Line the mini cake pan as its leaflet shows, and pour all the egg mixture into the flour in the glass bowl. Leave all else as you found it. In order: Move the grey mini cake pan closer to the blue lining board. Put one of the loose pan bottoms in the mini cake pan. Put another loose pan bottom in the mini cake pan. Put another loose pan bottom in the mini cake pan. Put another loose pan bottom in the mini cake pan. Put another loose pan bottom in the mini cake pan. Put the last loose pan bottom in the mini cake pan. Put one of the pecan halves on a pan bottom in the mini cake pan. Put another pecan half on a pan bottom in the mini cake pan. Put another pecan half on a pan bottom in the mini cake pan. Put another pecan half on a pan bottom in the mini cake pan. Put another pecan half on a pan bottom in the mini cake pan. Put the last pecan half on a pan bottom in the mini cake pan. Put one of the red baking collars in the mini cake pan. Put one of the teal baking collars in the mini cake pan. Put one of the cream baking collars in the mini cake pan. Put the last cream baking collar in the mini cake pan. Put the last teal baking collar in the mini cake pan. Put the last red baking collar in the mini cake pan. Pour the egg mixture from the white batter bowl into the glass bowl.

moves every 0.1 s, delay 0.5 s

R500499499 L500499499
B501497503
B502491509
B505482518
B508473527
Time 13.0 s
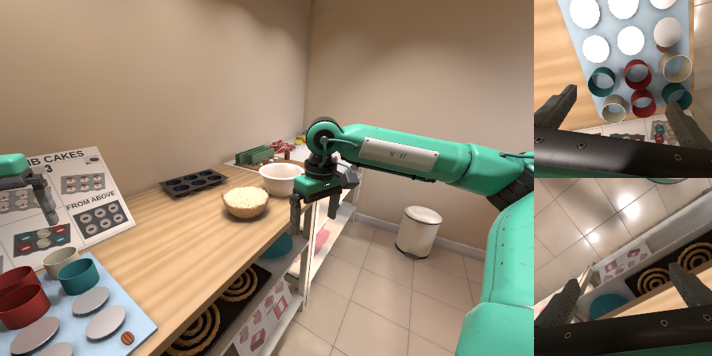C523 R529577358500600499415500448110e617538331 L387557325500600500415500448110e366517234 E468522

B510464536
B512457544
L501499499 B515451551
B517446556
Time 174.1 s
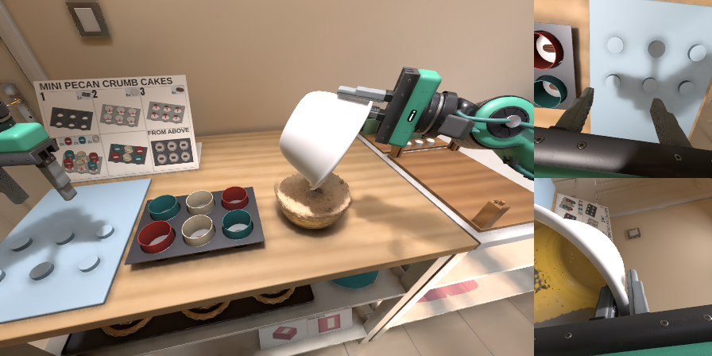C538 R531529346410494543505400498011e654556271 L402565318500600500400500490071e342538252 E499538

hold
hold
hold
hold
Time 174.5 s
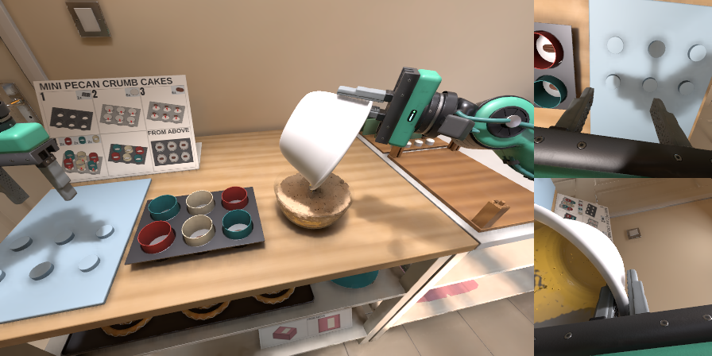C538 R531529346410494543505400498011e654556271 L402565318500600500400500490071e342538252 E499538

hold
hold
hold
hold
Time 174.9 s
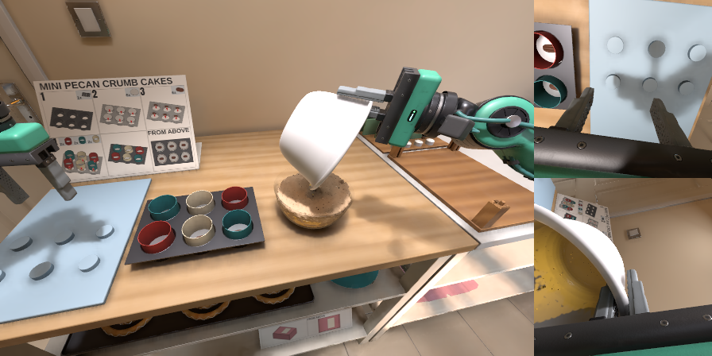C538 R531529346410494543505400498011e654556271 L402565318500600500400500490071e342538252 E499538

hold
hold
hold
hold
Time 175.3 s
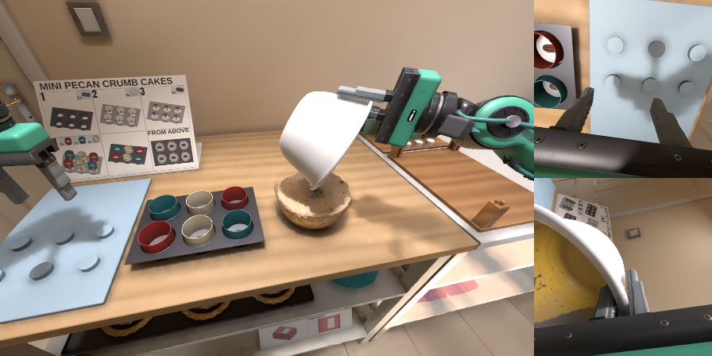C538 R531529346410494543505400498011e654556271 L402565318500600500400500490071e342538252 E499538

hold
hold
hold
hold
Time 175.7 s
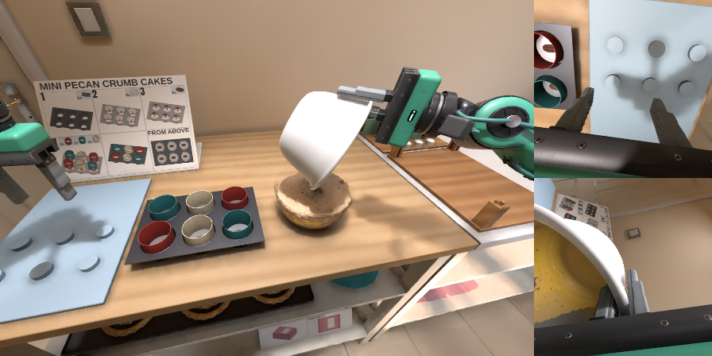C538 R531529346410494543505400498011e654556271 L402565318500600500400500490071e342538252 E499538

hold
hold
hold
hold
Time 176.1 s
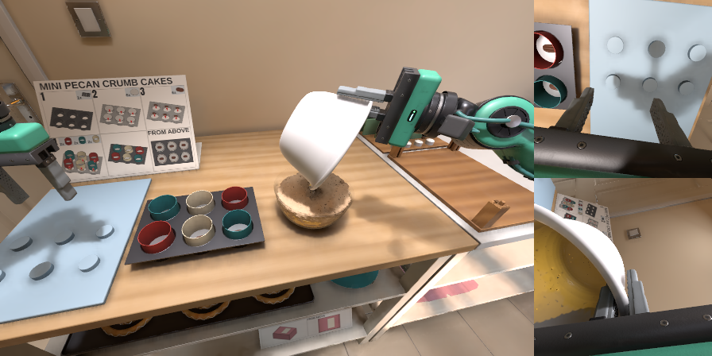C538 R531529346410494543505400498011e654556271 L402565318500600500400500490071e342538252 E499538

hold
hold
R487502504496500492500
R474505510493500484500e484462526
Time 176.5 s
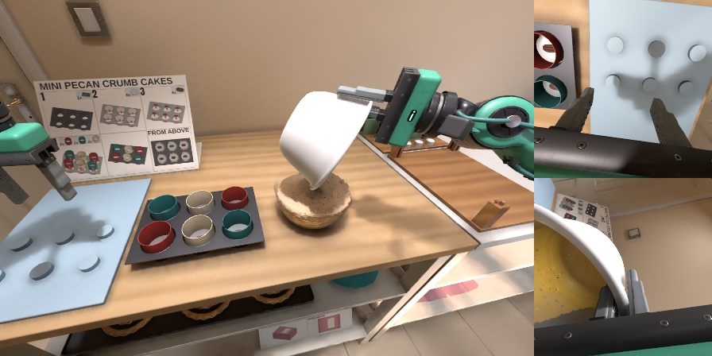C538 R531529346410494543505400498011e654557271 L402565318500600500400500490071e342538252 E499538

R466506515491501479500e475455535
R464508517489501477500
R464509516489501476500
R466511515489501475500
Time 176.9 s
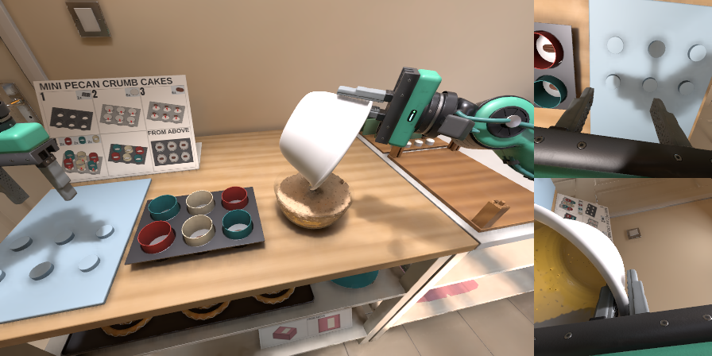C538 R527530347409503542497400501011e653553273 L401564318500600500400500490071e341538252 E499538

R467512514489500475500
R468513513489500476500
R470514512489500477500e443465529
R473514511489500476500
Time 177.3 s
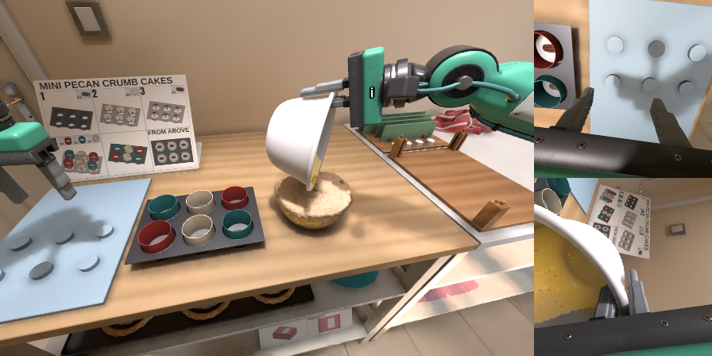C538 R513533354416537540467407516011e640533289 L402564318500600500400500490071e342538252 E499538

R480513509490499475500
R490512506491497476500
R510511501493494476500
R530510496494492477500
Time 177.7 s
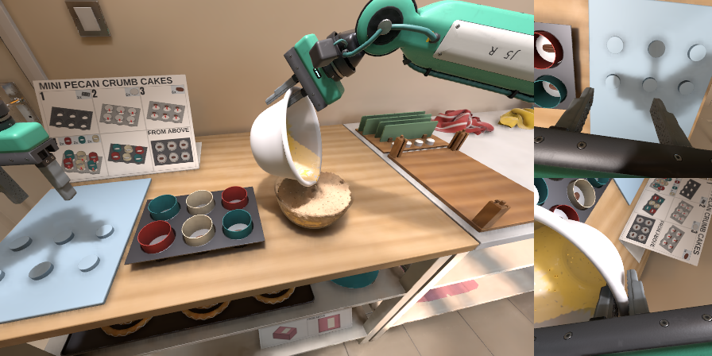C538 R499540360436571530436430531011e617516304 L402564318500600500400500490071e342538252 E499538

R545508491496490480500e501494496
R554506489498488482500e515495490
R557505487499488484500e520493486
R557505487498488484500e521494485
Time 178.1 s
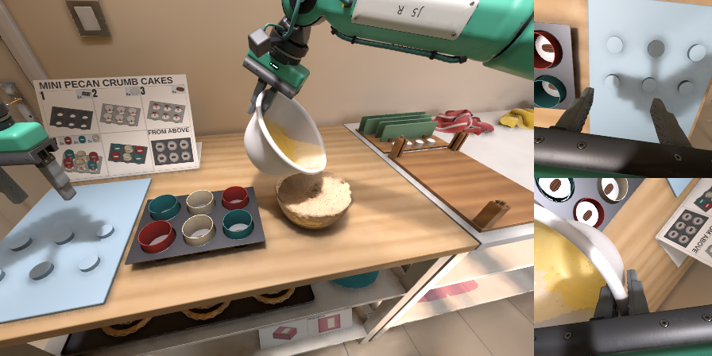C538 R496546363467593515413464535011e596508311 L402565318501600500400501490071e342538252 E499538

R557505488498488484500e521498486
R558505489498488484500e522501487
R558505488498488484500e523502486
R557506488499489484500e523502486
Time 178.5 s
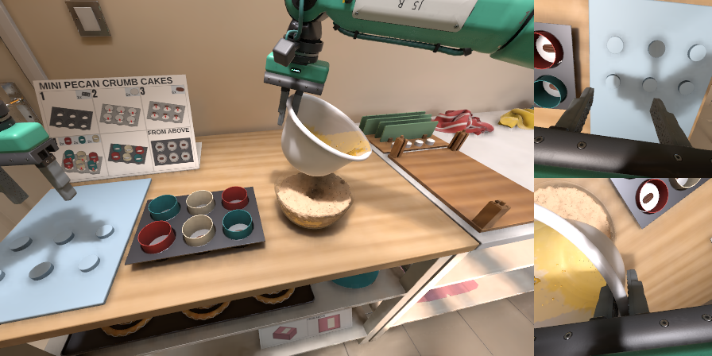C538 R517549359493599508403491520011e600505307 L402564318500600500400500490071e342538252 E499538

R555510489499489484500e522503485
R552516489498489485500e520502485
R541525491498491488500e518506489
R529533494499494492500
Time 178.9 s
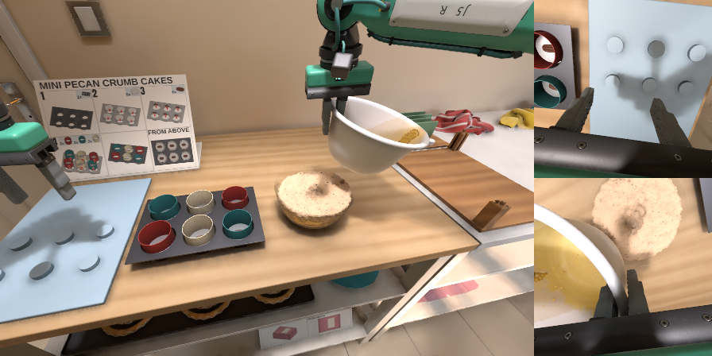C538 R542552354515599505401515502011e611505300 L402564318501600500400501490071e342538252 E499538

R517539496500497495500
R509541498500498497500
R504541498e502514509
R501540498e500513510
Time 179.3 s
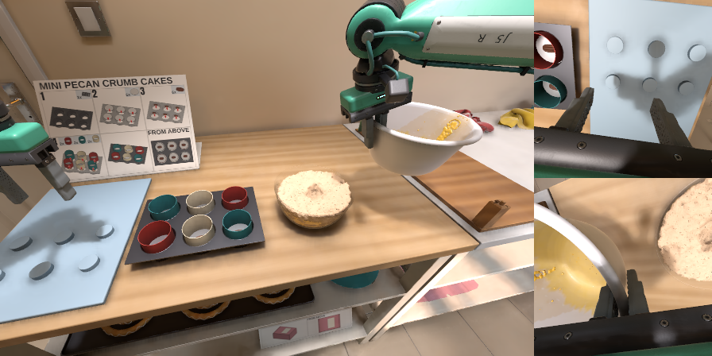C538 R563559350535593506408536486011e620506294 L402564318500600500400501490071e342538252 E499538

R500534499e499512510
R500526499
R500515499
R500507499500500500519
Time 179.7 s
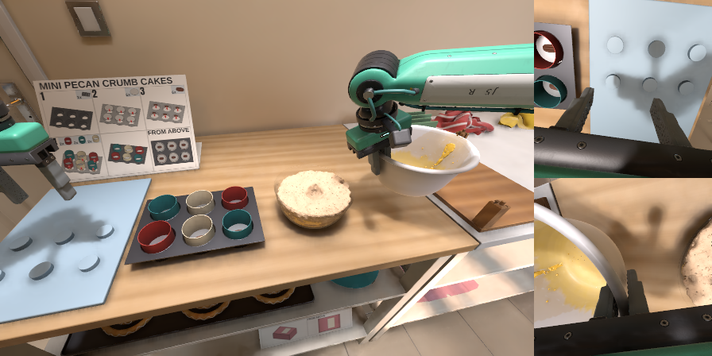C538 R568577349539592507410540483011e624513296 L402564318500600500400500490071e342538252 E499538

R500502499
hold
hold
hold
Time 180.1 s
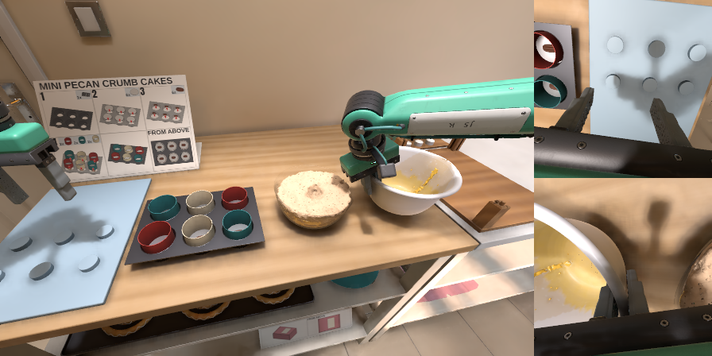C538 R568590349539592507410540483011e624518299 L402565318500600500400500490071e342538252 E499538

hold
R494483497
R487466496
R483456495500500501500e488480496
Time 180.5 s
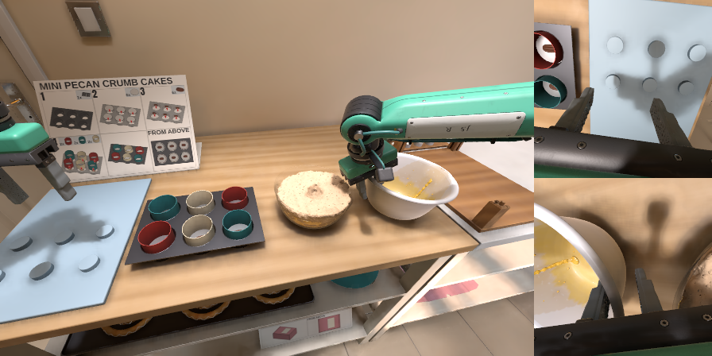C538 R567590349539592507410540483030e624518299 L402565318500600500400500490071e342538252 E499538

R484453495500500504500e490480493
R487451496498500509500e499486490
R491451497497500513500e506493489
R495454498497500516500e510498488
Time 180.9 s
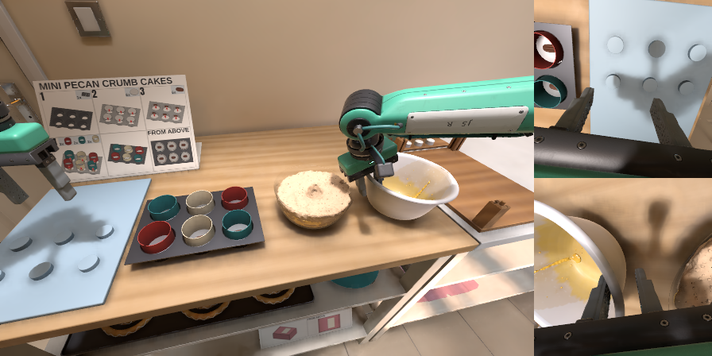C538 R564583348539592507410540483030e622515299 L402564318500600500400500490071e342538252 E499538

R497460498497500516500e510500490
R499475498498500510500
hold
R500500500
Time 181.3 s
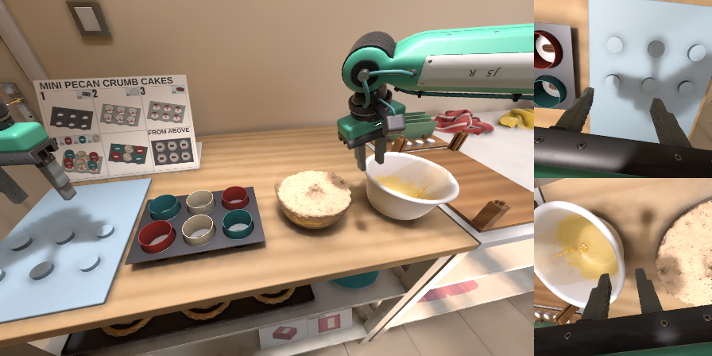C538 R558559347525597505405525482030e621508294 L402564318500600500400500490071e342538252 E499538

hold
hold
hold
hold
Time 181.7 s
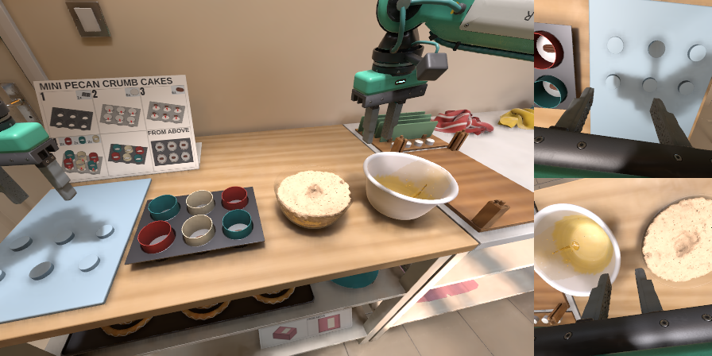C538 R557551347513599503403513481030e624508291 L402564318500600500400500490071e342538252 E499538

R502500499
hold
hold
hold
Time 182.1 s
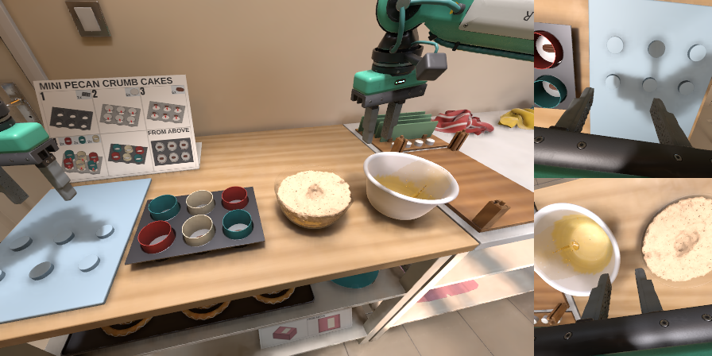C538 R557551347513599503403513481030e624508291 L402564318500600500400500490071e342538252 E499538

hold
hold
hold
hold
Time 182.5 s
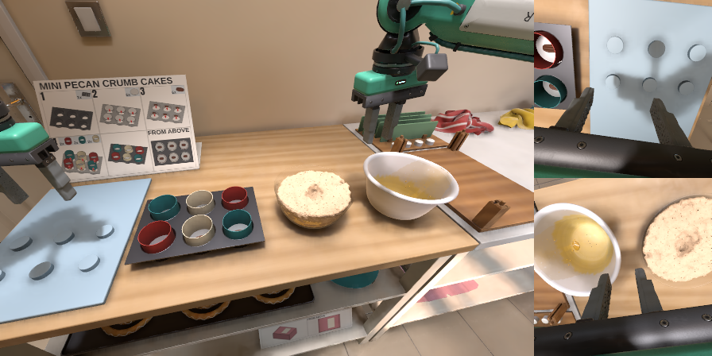C538 R557551347513599503403513481030e624508291 L402564318500600500400500490071e342538252 E499538

hold
hold
hold
hold
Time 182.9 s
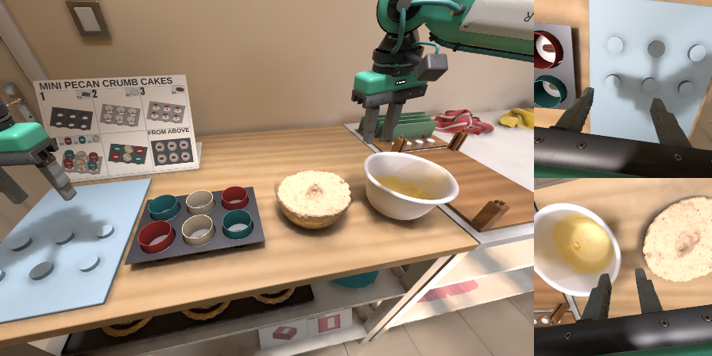C538 R557551347513599503403513481030e624508291 L402564318500600500400500490071e342538252 E499538

hold
hold
hold
hold
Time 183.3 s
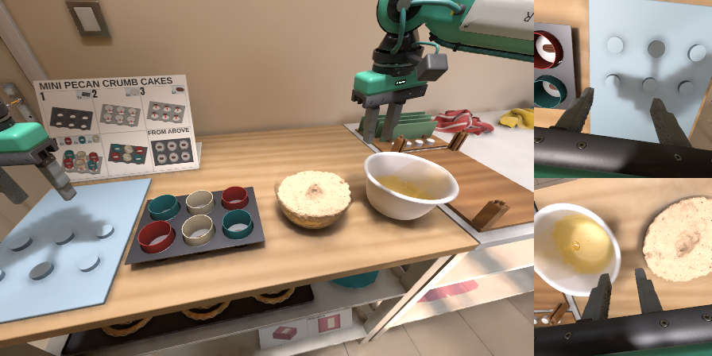C538 R557551347513599503403513481030e624508291 L402564318500600500400500490071e342538252 E499538

hold
hold
hold
hold
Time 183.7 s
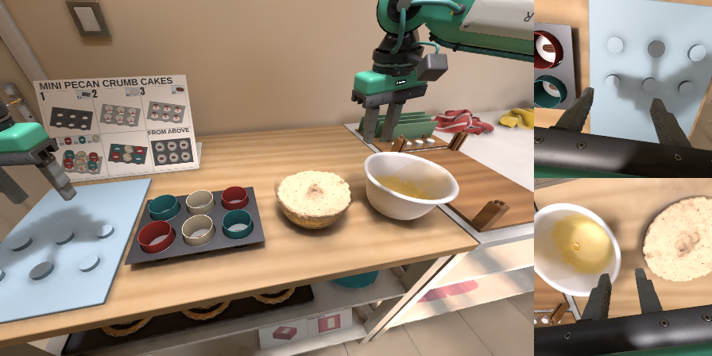C538 R557551347513599503403513481030e624508291 L402564318500600500400500490071e342538252 E499538

hold
hold
hold
hold
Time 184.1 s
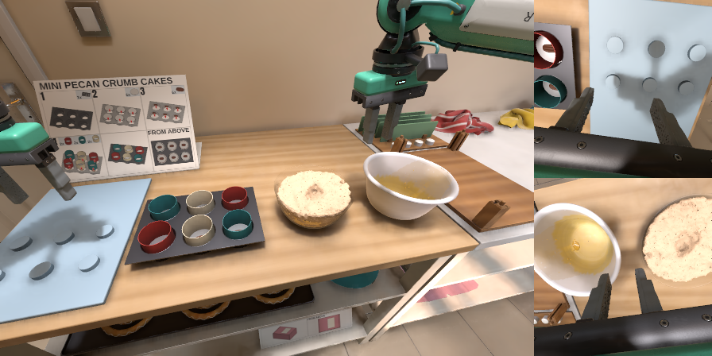C538 R557551347513599503403513481030e624508291 L402564318500600500400500490071e342538252 E499538

done
